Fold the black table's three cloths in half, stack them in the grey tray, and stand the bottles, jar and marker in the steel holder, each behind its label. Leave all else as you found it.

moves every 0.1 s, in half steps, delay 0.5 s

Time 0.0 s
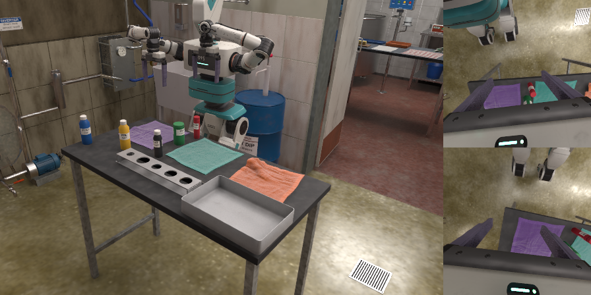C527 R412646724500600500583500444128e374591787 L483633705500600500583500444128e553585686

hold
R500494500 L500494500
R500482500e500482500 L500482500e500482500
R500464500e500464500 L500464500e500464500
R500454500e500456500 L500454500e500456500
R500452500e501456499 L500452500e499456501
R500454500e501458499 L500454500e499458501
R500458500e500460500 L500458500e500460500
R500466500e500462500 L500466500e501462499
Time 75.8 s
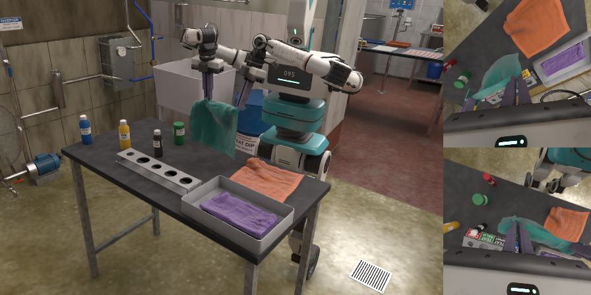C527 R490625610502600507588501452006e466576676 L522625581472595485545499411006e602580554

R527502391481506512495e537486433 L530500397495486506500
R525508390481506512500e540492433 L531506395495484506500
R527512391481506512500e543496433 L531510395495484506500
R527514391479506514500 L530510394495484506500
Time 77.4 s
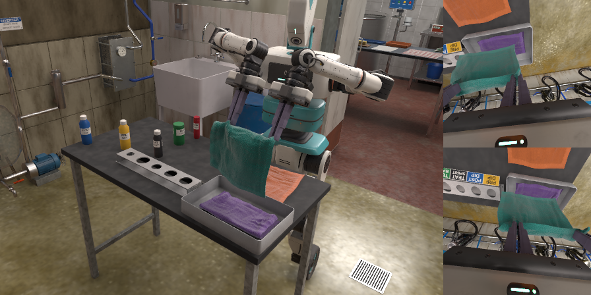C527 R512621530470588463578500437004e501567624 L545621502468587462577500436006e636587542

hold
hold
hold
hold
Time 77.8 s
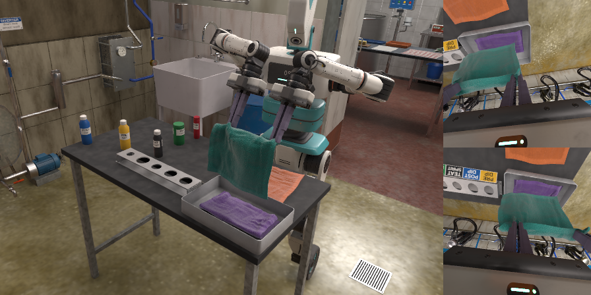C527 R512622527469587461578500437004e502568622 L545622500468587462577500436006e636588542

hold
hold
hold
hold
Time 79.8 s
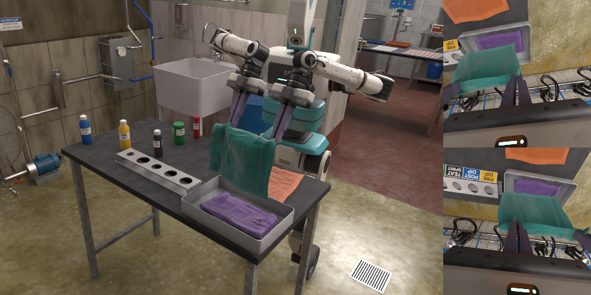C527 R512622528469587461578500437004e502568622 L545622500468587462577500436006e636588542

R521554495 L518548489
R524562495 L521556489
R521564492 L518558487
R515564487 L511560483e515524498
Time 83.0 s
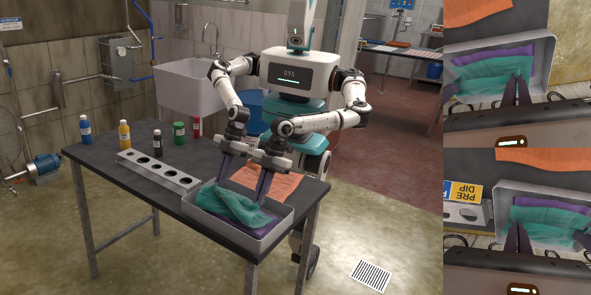C527 R502679523476592470578500437004e500598613 L536679496475592469577500437006e623613542

R516520477 L518520478
R513514482 L515516481
R508508488500500500534 L512510487500500500532
R499504499 L510504490
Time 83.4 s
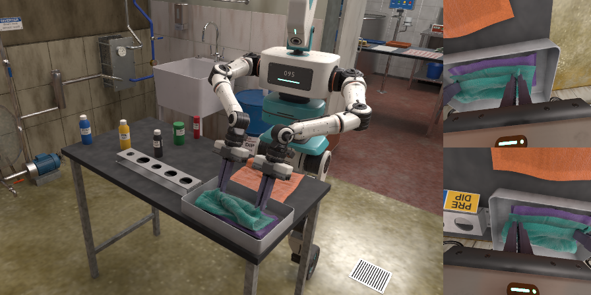C527 R505685524479594474578500437004e501602612 L539685496477593472577500437006e624615542

R492502506 L511502491
R493500505 L507500495
hold
hold
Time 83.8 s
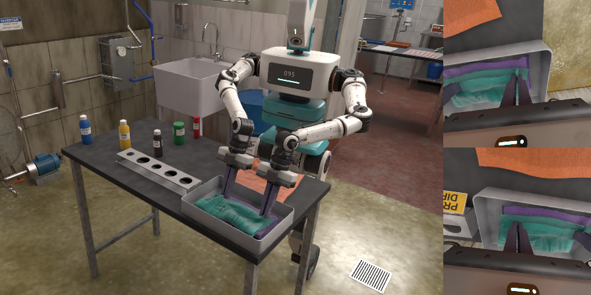C527 R509689519479594474578500437004e509607609 L542689492477593473577500437006e625617542

hold
hold
R497492500 L500492500
R497482503 L501480499
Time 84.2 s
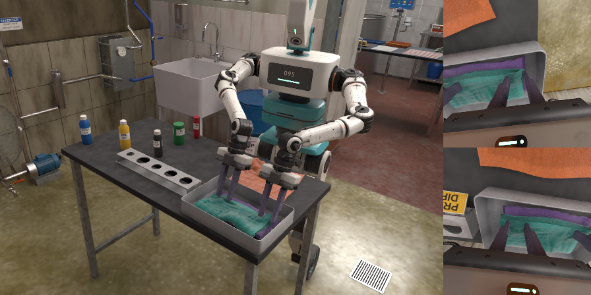C527 R508690520479594474578500437038e508607609 L544690490477593473577500437038e626617542

R497466506 L506464500
R502454513500500500512 L510452507501500499512
R510454528503498500500 L519452526504498496500
R519464545 L529466548510496493500e530472495
R529482565506496497500 L537486572514496491500
R537500581507494495500 L546504589517494488500
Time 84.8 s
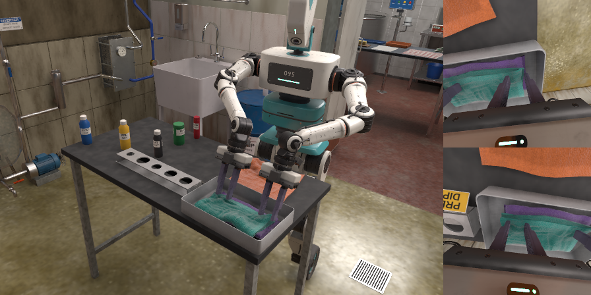C527 R507688520479594474578500437038e507606609 L544688490477593472577500437038e627616542

R544512587507494495500e459472533 L550514596519494488500
R548516593507494495500e467470530 L552516600519494488500
R548516596507494495500e469480528 L552516603519494488500
R546516594508494494500e473490524 L552516603519494488500
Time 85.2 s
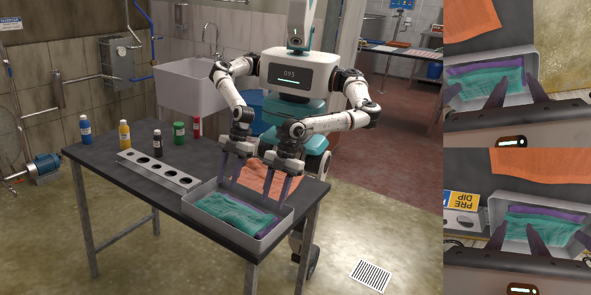C527 R509679525479594474578500438050e501597613 L547679494479594474578500437050e632611541

R548516593508494494500e478492521 L551516601521494486500
R546518594507494495500e485490516 L554518601521494486500
R546516594507494495500 L554518601521494486500
R546514594510494495500 L552516603519494488500
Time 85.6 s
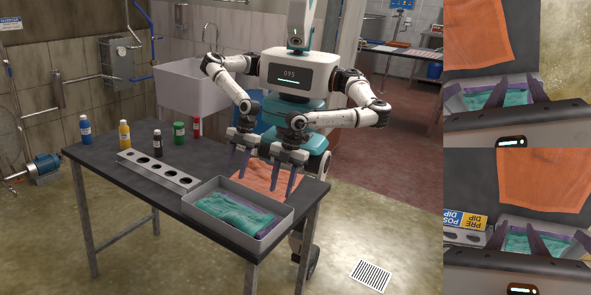C527 R519680545483596477581501442050e492591620 L559680516489598487581501441050e640611540

R546516594510494495500 L551514601519494488500e519510504
R545516590507494495500 L549514600519494488500e514504502
R540514581507494495500 L545512590517496488500e511508502
R535512571507496495500 L538508579515496489500
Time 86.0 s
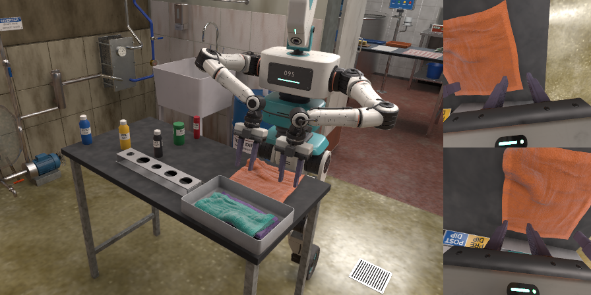C527 R529683566487597480584500446050e486588625 L571683539498600500584501445050e647612540

R526508551 L528506556512496492500
R515506531503498500500 L518506533508498494500
R506502514 L508502515
hold
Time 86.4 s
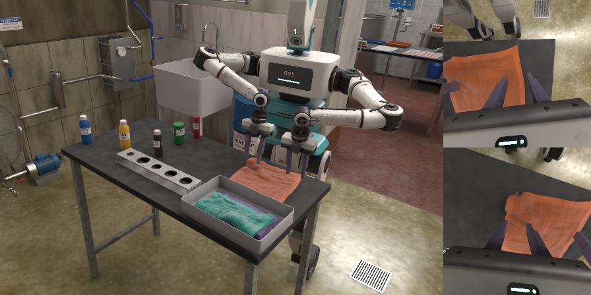C527 R539686586491598484586500450050e485588627 L582686561507599514586501450050e652614541

L499500501
hold
hold
hold
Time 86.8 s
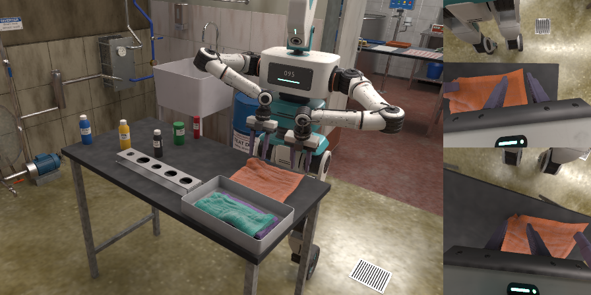C527 R545688598493599487587500452050e485588626 L589688574512597522588500452050e653617542

L501508499
L503518500
L503528500500498500500
L503532500
L503530500
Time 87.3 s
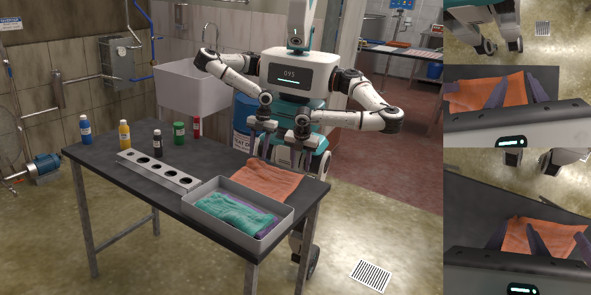C527 R545688598493599488588500452050e485588626 L589688575513597523587500452050e653617542

L501524499
L499514499
L499508501500500500487
L499506501
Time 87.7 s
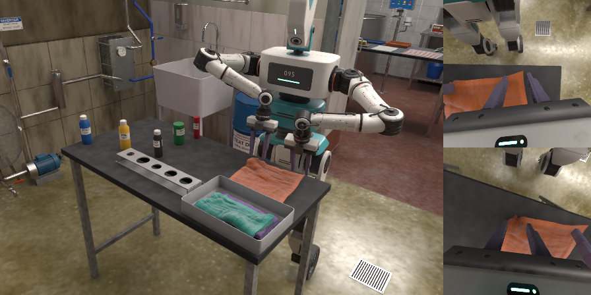C527 R545688598493599488588500452050e485588626 L589693575513597523588500452050e653618542

L494506503500500500475
L493506505
L490506505500500500464
L489506506
